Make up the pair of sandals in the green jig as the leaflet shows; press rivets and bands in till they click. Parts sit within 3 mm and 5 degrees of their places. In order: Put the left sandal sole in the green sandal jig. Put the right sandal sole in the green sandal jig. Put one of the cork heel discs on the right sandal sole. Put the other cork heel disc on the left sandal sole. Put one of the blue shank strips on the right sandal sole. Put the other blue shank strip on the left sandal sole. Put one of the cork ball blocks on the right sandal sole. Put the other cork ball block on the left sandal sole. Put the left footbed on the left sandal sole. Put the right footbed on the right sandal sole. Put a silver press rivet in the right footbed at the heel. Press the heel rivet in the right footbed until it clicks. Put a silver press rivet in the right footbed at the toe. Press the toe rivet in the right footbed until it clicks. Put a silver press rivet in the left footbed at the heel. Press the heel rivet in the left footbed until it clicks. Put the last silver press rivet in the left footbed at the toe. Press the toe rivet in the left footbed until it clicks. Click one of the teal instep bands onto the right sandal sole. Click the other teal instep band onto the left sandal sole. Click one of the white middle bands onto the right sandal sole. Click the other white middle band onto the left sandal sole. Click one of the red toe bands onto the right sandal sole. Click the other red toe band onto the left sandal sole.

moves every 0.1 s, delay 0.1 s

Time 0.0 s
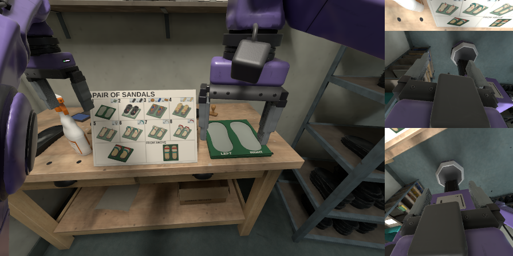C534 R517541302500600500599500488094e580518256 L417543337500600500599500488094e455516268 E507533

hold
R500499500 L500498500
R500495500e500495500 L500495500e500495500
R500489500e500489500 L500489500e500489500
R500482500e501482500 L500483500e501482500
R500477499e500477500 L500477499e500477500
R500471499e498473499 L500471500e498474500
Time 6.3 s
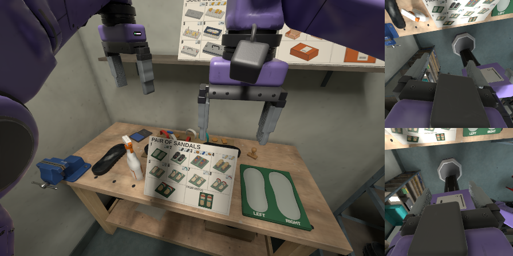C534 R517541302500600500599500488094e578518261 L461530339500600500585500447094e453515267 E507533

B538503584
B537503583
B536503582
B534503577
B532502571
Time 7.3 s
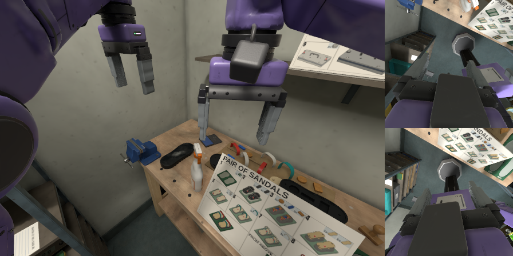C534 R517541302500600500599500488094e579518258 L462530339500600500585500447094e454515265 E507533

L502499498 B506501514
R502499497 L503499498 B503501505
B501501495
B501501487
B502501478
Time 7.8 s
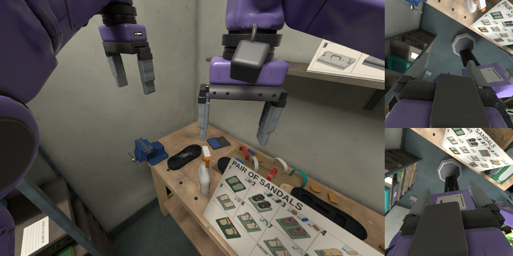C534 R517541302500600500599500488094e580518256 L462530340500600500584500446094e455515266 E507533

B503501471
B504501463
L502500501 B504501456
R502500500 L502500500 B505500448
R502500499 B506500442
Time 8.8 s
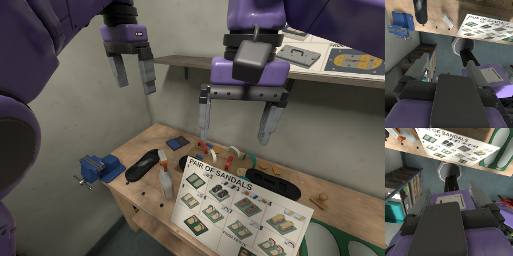C534 R517541302500600500599500488094e581518254 L462530340500600500584500446094e457515268 E507533

B509500413
L501499499 B510500410
B509500408
B509500407
B510500407
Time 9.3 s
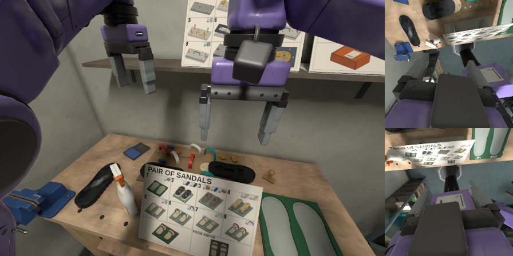C534 R517541302500600500599500488094e581518254 L462531340500600500584500446094e457515268 E507533

B510500407
B509500407
B509500409
B509500412
B509500415
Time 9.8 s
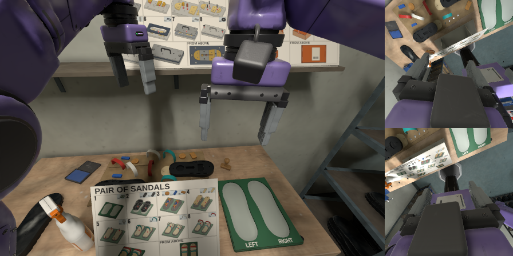C534 R517541302500600500599500488094e581518254 L462530340500600500584500446094e456515268 E507533

B509500419
B509500424
B508500429
B507500434
B506500441
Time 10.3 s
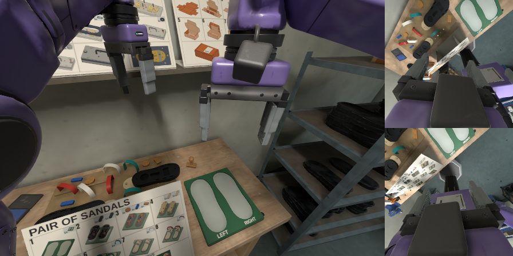C534 R517541302500600500599500488094e581518255 L462530340500600500584500446094e456515267 E507533

B505501448
B505501456
L498500499 B504501464
R498500500 B504501471
L498500500 B503501479
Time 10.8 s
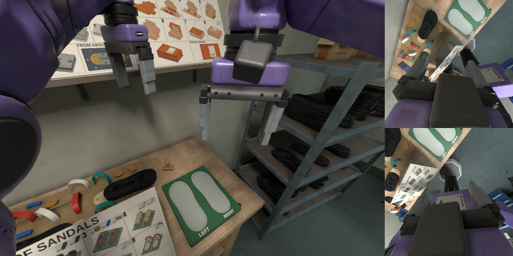C534 R517541302500600500599500488094e580518256 L462530340500600500584500446094e455515267 E507533

B502501488
L498500499500499500500
hold
hold
hold
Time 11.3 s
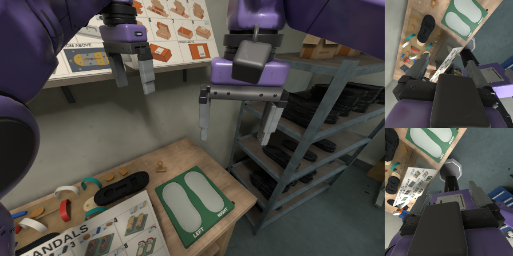C534 R517541302500600500599500488094e580518257 L462530339500600500584500446094e455515266 E507533

hold
R500500501 L501500501
hold
hold
hold
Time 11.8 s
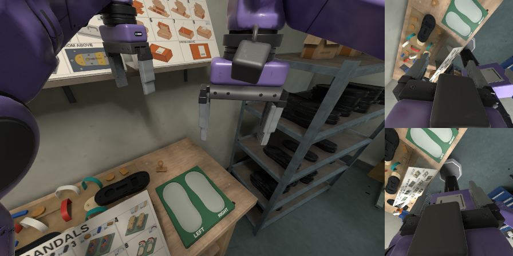C534 R517541302500600500599500488094e580518256 L462530340500600500585500447094e455515266 E507533

B500500500 E503503
E522518
E552542
E582566
E597578
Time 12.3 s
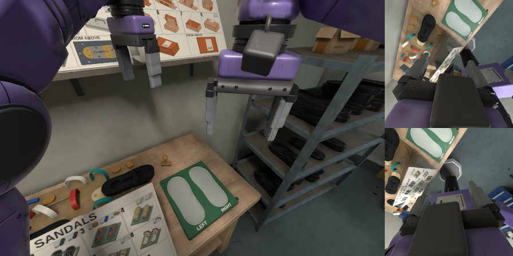C539 R525539301500600500597500478094e582516248 L474528344500600500578500438094e459513271 E513538

E589571
E560549
hold
hold
hold
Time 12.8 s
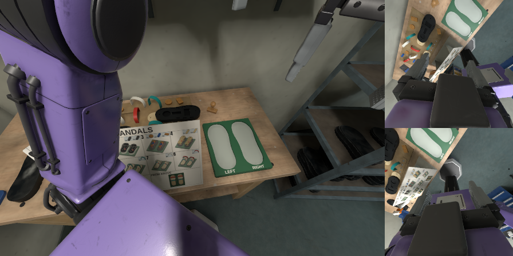C555 R548533291500600500584500446094e585510222 L515522348500600500552500415094e477507286 E534555

hold
hold
hold
R509503497500503500500 L496509501500498500500
R520507493500507500500 L492520503500496500500e496496487
R536513488500512500500 L485537506500493500500e496494478
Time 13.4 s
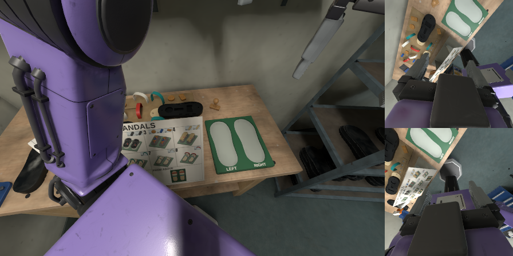C556 R550534290500600500583500444094e585510221 L516524349500600500553500415094e477507285 E534555

R549517483500517500500 L480548508500490500500e492493477
R558520481500520500500 L476558510500489500500e498495476
R561522479500521500500 L474562511501488500500e506500478
R562523479500522500500 L473564511501488500500e513503482
R562523479500522500500 L472564512501487500500e510504489
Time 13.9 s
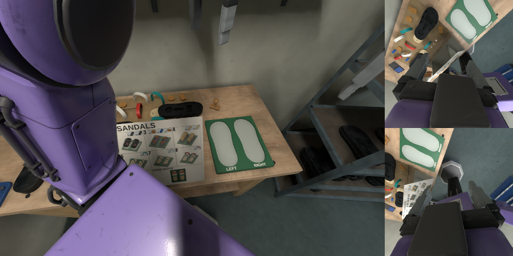C556 R574542283500600500564501423094e599517208 L506548353500600500565499424094e477505275 E534555

R562522479500522500500 L472564511500487501500e505502497
R560521480499521499500 L472564511500487501500e494498505
R554519482499519499500 L473564511500487501500e487495512
R546517485499516499500 L473564512501487500500e489497516
R535513489500512500500 L471563512501487500500e496501518
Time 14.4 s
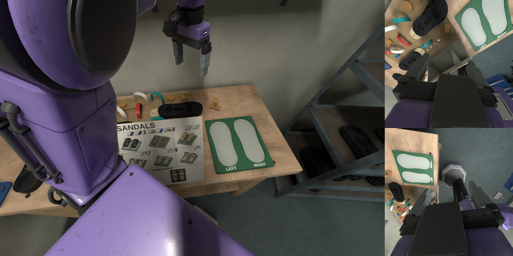C556 R598551275500600500539500408094e608525197 L494575357500600499578500438094e475505277 E534555

R524509492500509500500 L469561513501486500500e503505521
R514504495 L464557515500483500500e505506525
L460553518500480500500
L454546520500478500500
L450538522501477500500
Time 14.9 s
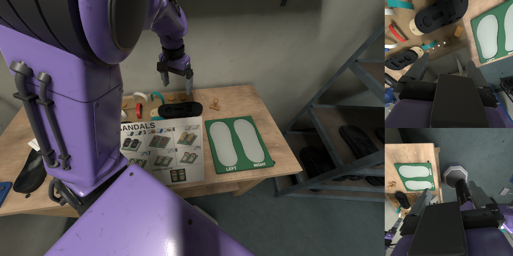C556 R604553273499600500531500405094e609527194 L479599364500600499591500459094e476507288 E534555

L447529522501476500500e498511531
R500500500 L447520523501475500500e497511530
L448513522501475500500
L450507522500475500500
L454504520500478501500
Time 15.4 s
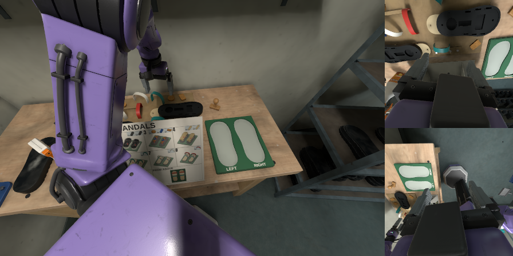C556 R604553273500600500531500405094e610527194 L460607371500600500599500489094e474511298 E534555

L460501518500481501500
L470500514501486501500
L479499509501490500500
L489499504
L495499502500497500500
